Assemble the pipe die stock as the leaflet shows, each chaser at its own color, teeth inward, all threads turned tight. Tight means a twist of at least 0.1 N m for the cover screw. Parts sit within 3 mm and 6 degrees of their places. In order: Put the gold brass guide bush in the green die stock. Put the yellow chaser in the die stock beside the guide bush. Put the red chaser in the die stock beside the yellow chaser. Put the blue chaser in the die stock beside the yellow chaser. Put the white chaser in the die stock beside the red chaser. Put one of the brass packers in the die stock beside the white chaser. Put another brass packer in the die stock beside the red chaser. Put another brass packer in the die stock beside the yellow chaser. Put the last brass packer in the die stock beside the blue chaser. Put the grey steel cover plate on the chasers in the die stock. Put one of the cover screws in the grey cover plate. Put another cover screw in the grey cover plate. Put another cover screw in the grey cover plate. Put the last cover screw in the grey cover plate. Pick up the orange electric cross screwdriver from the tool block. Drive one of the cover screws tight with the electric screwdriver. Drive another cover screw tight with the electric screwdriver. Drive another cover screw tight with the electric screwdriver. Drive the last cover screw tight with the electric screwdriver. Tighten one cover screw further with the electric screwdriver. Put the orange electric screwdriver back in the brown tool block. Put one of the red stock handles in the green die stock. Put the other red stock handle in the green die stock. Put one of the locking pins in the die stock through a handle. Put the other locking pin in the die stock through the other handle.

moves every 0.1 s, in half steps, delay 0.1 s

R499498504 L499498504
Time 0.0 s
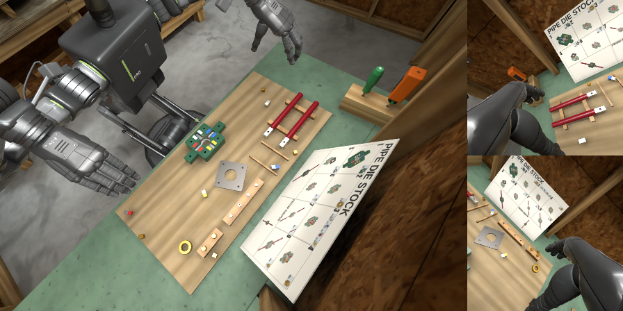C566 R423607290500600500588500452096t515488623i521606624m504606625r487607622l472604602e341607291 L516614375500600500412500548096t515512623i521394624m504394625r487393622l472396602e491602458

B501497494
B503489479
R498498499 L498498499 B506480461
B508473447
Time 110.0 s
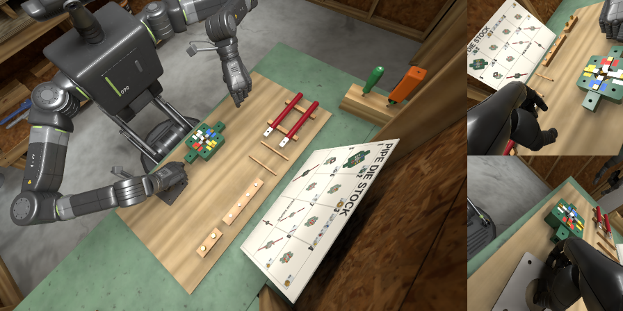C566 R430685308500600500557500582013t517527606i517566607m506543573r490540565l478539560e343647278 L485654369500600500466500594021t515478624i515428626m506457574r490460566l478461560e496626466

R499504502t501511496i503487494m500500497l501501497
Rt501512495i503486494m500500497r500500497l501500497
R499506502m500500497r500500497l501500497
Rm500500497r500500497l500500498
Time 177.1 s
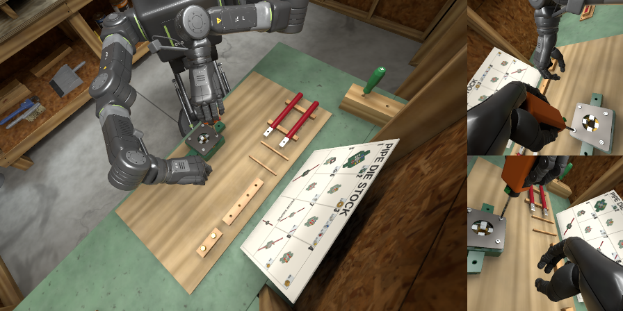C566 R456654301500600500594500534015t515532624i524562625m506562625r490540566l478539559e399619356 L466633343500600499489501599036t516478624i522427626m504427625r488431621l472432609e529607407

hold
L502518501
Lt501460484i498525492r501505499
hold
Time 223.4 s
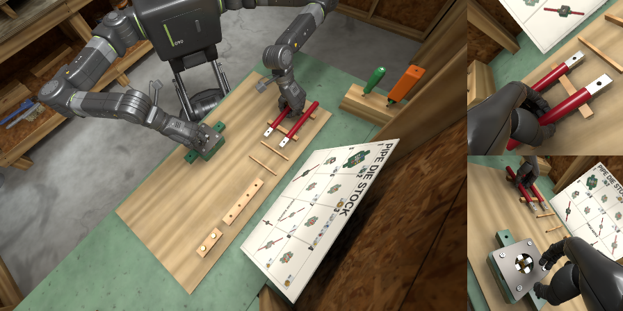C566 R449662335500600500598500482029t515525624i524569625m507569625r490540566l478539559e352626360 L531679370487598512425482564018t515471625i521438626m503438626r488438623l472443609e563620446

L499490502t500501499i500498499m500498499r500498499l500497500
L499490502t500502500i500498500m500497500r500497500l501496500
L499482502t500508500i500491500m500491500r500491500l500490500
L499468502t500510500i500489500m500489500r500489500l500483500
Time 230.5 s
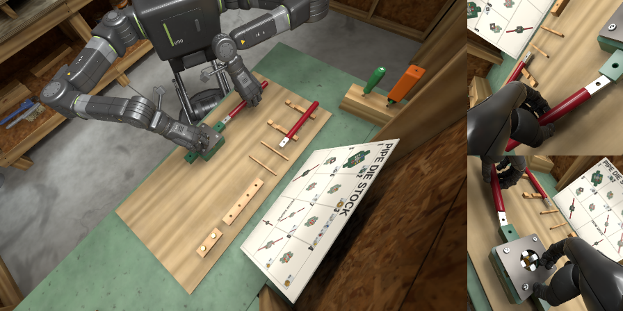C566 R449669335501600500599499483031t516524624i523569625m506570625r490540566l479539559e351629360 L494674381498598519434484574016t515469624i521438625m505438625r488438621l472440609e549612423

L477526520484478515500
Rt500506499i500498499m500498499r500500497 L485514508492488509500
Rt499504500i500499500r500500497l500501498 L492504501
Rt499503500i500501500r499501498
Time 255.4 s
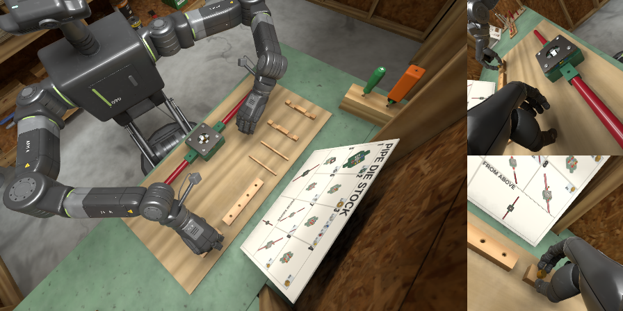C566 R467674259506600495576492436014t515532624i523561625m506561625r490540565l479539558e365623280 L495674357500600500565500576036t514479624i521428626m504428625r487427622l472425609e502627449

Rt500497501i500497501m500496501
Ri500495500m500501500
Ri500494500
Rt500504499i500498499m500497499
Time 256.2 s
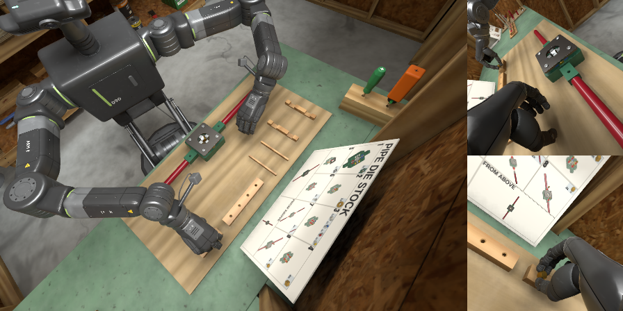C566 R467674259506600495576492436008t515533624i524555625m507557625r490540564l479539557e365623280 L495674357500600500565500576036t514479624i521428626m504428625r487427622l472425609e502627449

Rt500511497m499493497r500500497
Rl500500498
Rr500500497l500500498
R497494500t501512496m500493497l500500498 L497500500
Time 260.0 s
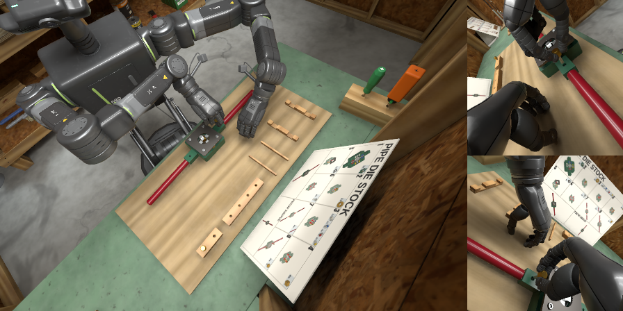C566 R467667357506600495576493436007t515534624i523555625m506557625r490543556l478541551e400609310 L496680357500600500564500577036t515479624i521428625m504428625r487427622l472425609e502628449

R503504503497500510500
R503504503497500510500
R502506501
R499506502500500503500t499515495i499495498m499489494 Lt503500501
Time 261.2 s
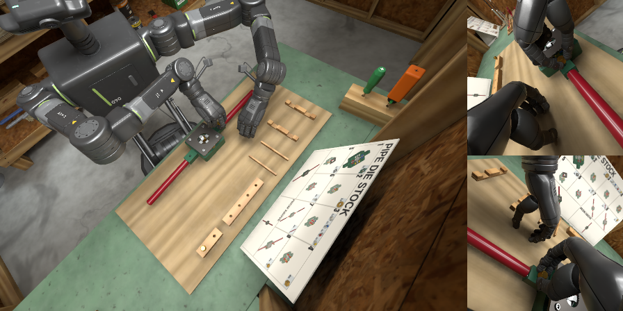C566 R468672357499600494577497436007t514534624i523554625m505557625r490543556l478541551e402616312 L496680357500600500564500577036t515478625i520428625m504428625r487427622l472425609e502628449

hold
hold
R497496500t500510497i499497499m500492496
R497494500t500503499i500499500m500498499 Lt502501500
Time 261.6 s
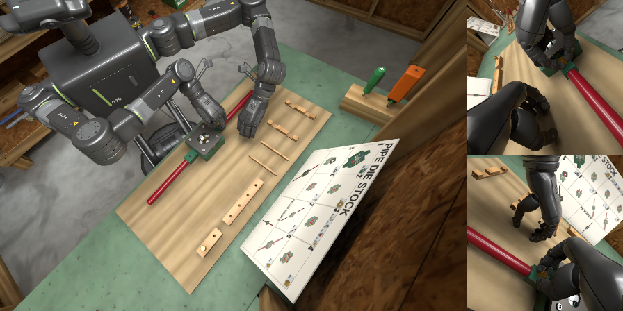C566 R468673357499600494577496436007t514534624i523554625m505557625r490543556l478541551e402616312 L496680357500600500564500577036t515478624i521428625m504428625r487427622l472425609e502628449

R498492499t500499500i500501500m500501500
R498490499t500499500i500501500m500501500
R497476500t500498500i500502500m500502500
R497460495t500498500i500503500m500502500
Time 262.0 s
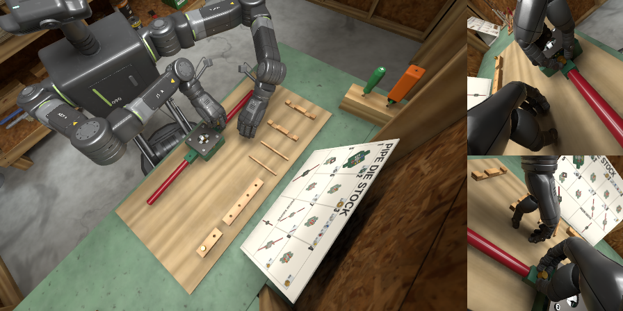C566 R468671357499600494577497436011t514532624i523556625m505559625r490543556l478541551e402615312 L496680356500600500564500577036t515479624i521428625m504428625r487427622l472425609e502628449

R494454461t500494500i500509500m500507500r500499502l500499501
R492458420500500497500t501495500m501507500r500498504l500499503
R489474383t501498500i500507500r500497505
R486486365r500499506l501499505e429496423
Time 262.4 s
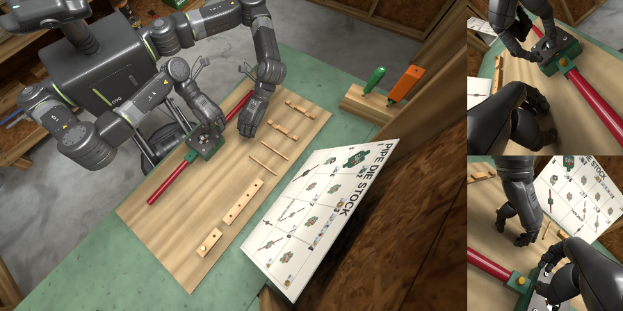C566 R467663344501600493577495436024t515527624i523565625m506566625r490541559l478540553e395612303 L496680357500600500564500577036t515479624i521428625m504428625r487427622l472425609e502628449

R486496359501500498500
R484498358r500500504l500500503
R484500355500500497500l500500502 Lt501501501i500500501
R484498355500500497500r500500502l500500502e420510445
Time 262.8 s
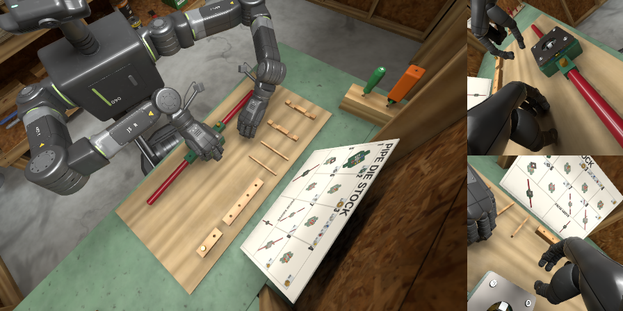C566 R465663317501600494577495436024t515527624i523566625m506566625r490540565l478540558e380614289 L496680356500600500564500577036t515479624i521428625m504428625r487427622l472425609e502628449

R486498356501500496500e425508455
R487496358r500500501
R486498356
R486498356500500497500l501499501 Li501499500
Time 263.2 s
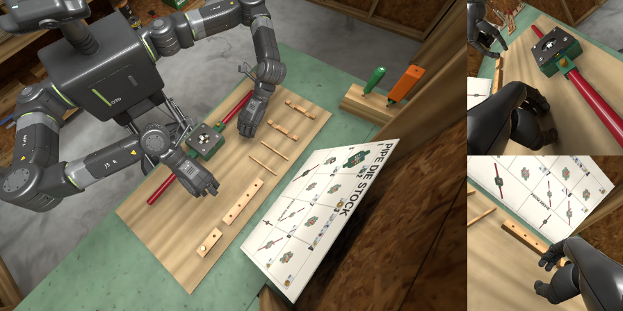C566 R463663289503600495577494436024t515527624i523566625m506566625r490540566l478540559e367616281 L496680356500600500564500577036t515479625i521429626m504428625r487427622l472425609e502628449

R486498356 Lt501500500
R486498362500502494500e465516486 Li501498500
R487498379e478510492
R487500395e488510495 Li500498500
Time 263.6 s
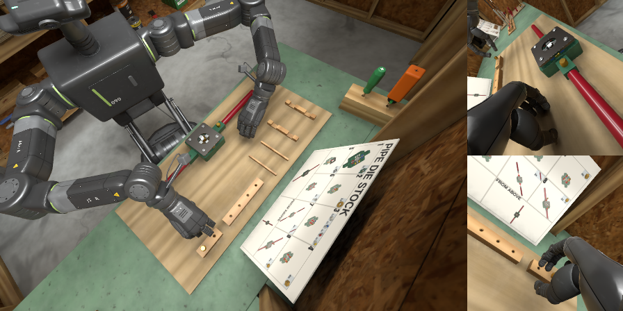C566 R461663263505600495576493436024t515527624i523566625m506566625r490540566l479539560e360619278 L496680356500600500564500577036t515479625i521428626m504428625r487427622l472425609e502628449

R491504421e498512499
R493506444e500510500
R496504471 Lt501501500i500499500
hold
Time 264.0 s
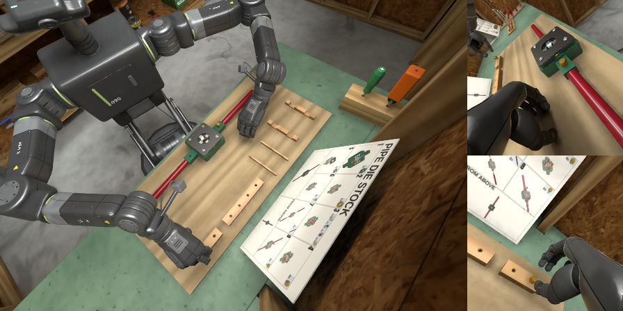C566 R460664250505600495576493436024t515527624i523566625m506566625r490540566l479539560e359621278 L496680357500600500564500577036t515478625i521428625m504428625r487427622l472425609e502628449

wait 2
L496506502
hold
Li501499500
hold
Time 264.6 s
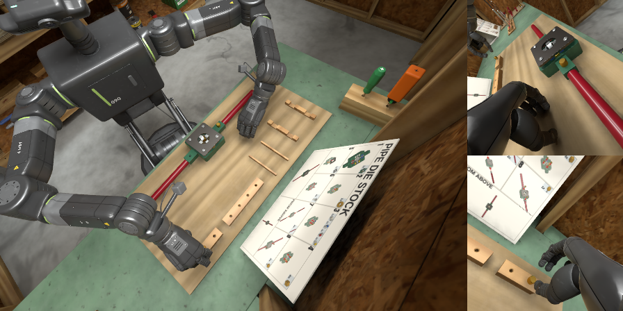C566 R460664250506600495576492436024t515527624i523566625m506566625r490540566l479539560e359621278 L496680357500600500564500577036t515479624i521428625m504428625r487427622l472425609e502628449

hold
R496518502501500498500t500503500i500497500m501497500
R495538503t500504499i500499500m500498499r500500499l500500499 Li500499500
R495550503t500501500m500498500r499500500l500501500
R496542502t500501500m500499500r499500500
R497526500t501506499i500497500m500496499r500500499l500500499
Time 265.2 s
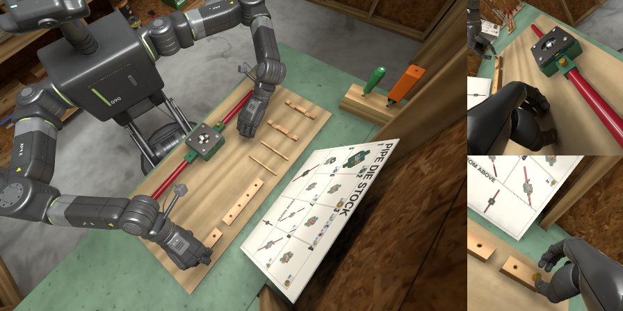C566 R459671251506600495576492436019t515530624i524565625m506564625r490540566l479539559e359626278 L496680357500600500564500577036t515479624i521428625m504428625r487427622l472425609e502628449

Rt500499500i500500501m501500500r501500500l500499500
Rt500504499i500498500m500497499r501500499l500500499
Rt499498501m500501501r500500501l500500501 Li500499501
Rt500504499i500497499m500498499r499500500l501500500
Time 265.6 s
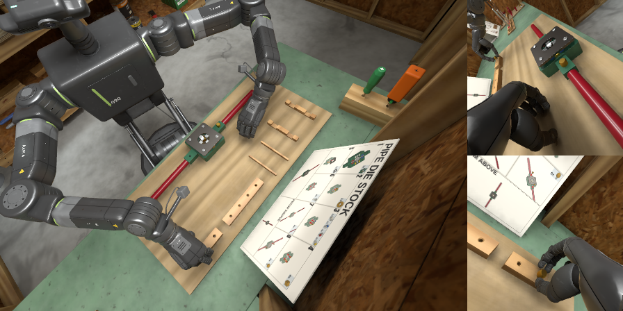C566 R459674251506600495576492436015t515533623i524563625m506562624r490540565l479539559e358626278 L496680357500600500564500577036t515479624i521428625m504428625r487427622l472425609e502628449

Rt501509498i499495499m500496499r500500497l500500498
Rt500502501i500497501m500496501r500500501l501500500
Rt500496501i500502500m500502501r500500501l500500501 Lt502500500
R499498502t500502499i500499499m500500499r500500501l500500501 Li499498500
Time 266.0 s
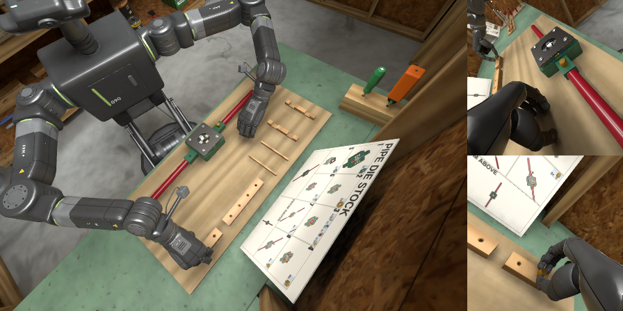C566 R459674251506600495576492436011t515534624i523561626m506560625r490540565l479539558e358626278 L496680356500600500564500577036t515479624i521428626m504428625r487427622l472425609e502628449

Rt501510496i499496498m500497497r500500497l500500498
Rt501515495i499492498m499492497
Rt501513496r500500497l501501497
Ri499492498r500500497l501501497
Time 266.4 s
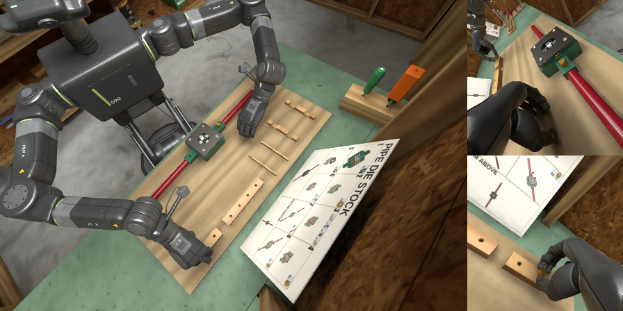C566 R459674251506600495576492435008t515536623i523560625m506559624r490540563l479539557e359626278 L495680357500600500564500577036t515479624i521428625m504428625r487427622l472425609e502628449

hold
Rr500500497l500500498
Rr500500497l500500498
Li500498500
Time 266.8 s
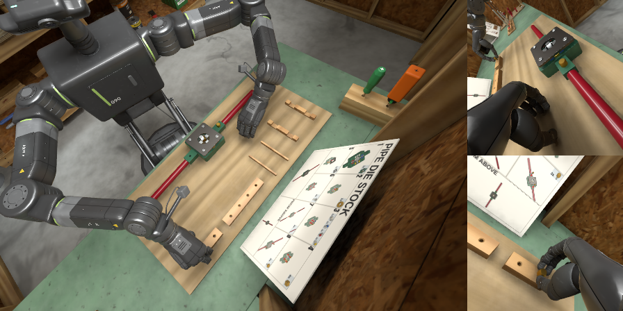C566 R459674251506600495576492436008t515536623i523560625m506558624r490540560l479540554e359626278 L495680357500600500564500577036t515479624i521428625m504428625r487427622l472425609e502628449

R497494500r500501498l500501498 Li500498501
R497480500 Lt503500501
R496462505
R493448523r500501499l500501499
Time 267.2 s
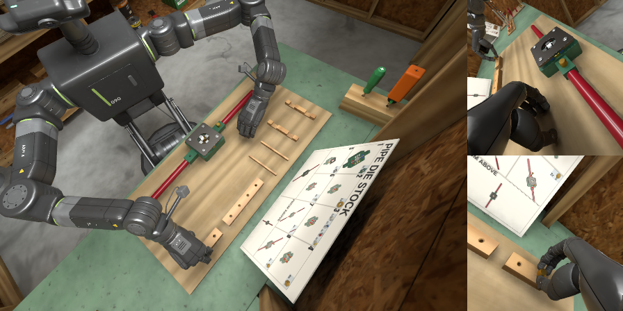C566 R459672251506600495576492435008t515536623i523560625m506558624r490541558l478541552e358625278 L495680357500600500564500577036t515479624i521428626m504428625r487427622l472425609e502628449

R488446548e487466497 Li500498500
R480458582e480466496
R475474610r499501499e477474496 Lt503500500
R470488627t500513496e481484497
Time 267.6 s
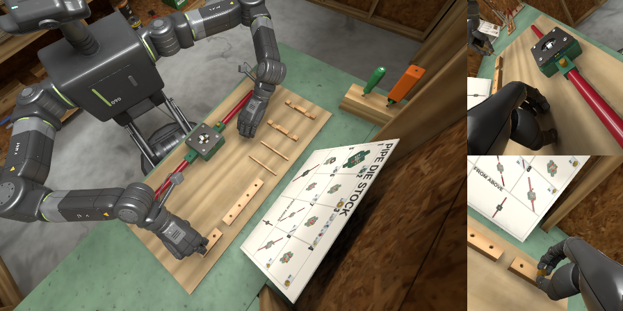C566 R457663262506600495576492436007t515536623i523560625m506558624r490541557l478542551e355619277 L496680357500600500564500577036t515479625i521428626m504428625r487427622l472425609e502628449

R470494634i499492497r499501499e494486500
R469496632r500501499e507486504
R470496634t501514495i498491497e516484506
R470498634e525484508
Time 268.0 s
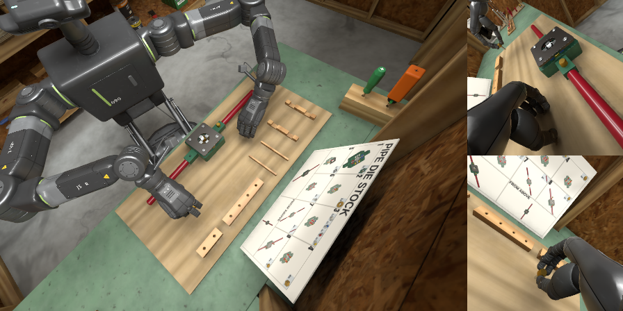C566 R451662287507600495576491435007t515536623i524559625m506558624r490543556l478542551e355617277 L496680357500600500564500577036t515479625i521428625m504428625r487427622l472425609e502628449

R470496634e536482513 Li501498500
R471496630 Lt503500500
R472498626
R475502613 Li500499500
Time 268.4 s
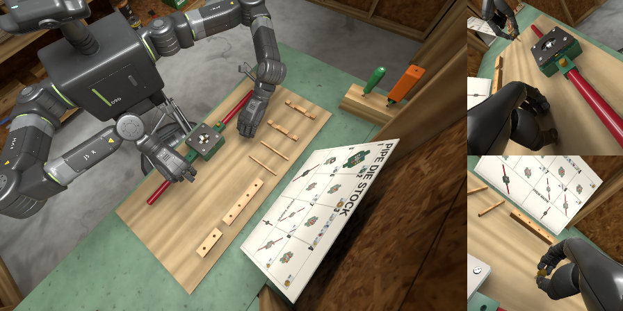C566 R445662312507600495576491435007t515536623i523559625m505558624r490543556l478542551e363614280 L496680357500600500564500577036t515478624i522427625m504428625r487427622l472425609e502628449

R479508590
R486520556e537504516
R492526528e521506510
R496520507 Lt502501500
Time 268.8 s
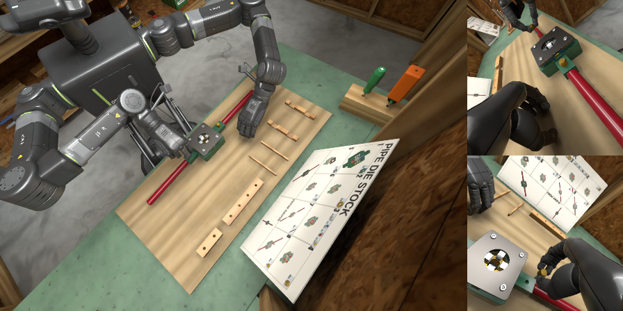C566 R442665327506600495576492435007t515536623i523559625m505558624r490543556l478542551e370614284 L496680357500600500564500577036t515478624i521427625m504428625r487427622l472425609e502628449

hold
hold
hold
Li499499501
Lt501499500
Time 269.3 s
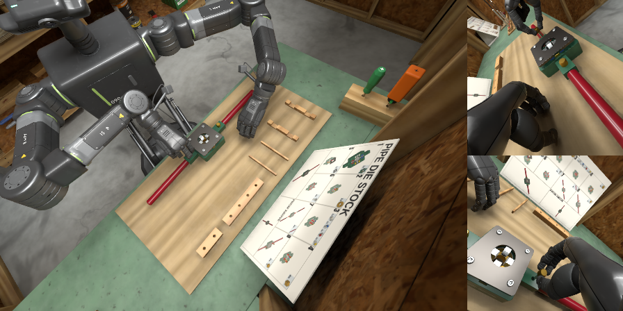C566 R442666327506600495576492436007t515536623i523559625m505558624r490543556l478542551e370614284 L495680357500600500564500577036t515479624i521428625m504428625r487427622l472425609e502628449

R497500500501500498500 Lt501494500i500502500m500501500
R496504502504500495500 Lt501488498i500505499m500503499
R496506502505500494500
R496506499504500493500 Lt500492499i500504499m500501500
R496506499502500494500 Lt500495500i500501500m500499501
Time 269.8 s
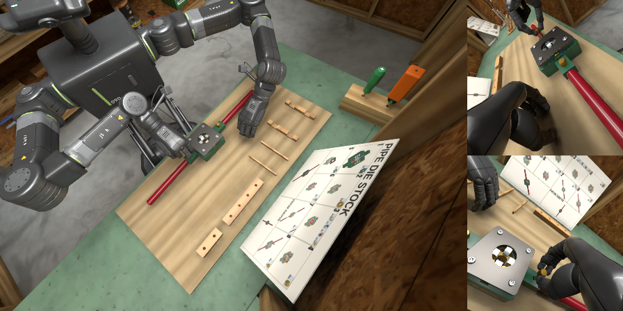C566 R442667328509600498576491435007t515536623i523559625m505558624r490543556l478542551e369616283 L496680357500600500564500577031t515477624i521431625m504430624r487427622l472425609e502628449

R497506500 Lt500497500i500499501
R497508500 Lt500498500
R500508500 Lt500502500i500496500m500498500
R497510500 Lt500502500i500495500
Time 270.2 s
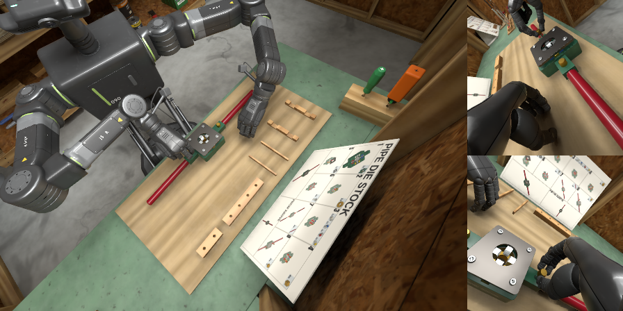C566 R442669328511599498576491435007t515536623i523559625m505558624r490543556l478542551e369618282 L496680357500600500564500577032t515477624i521432625m504429625r487427622l472425609e502628449

R497510500 Lt500502500i500494500
R497512500 Lt500502500i500495500
R499512502 Li500496501
R499510502
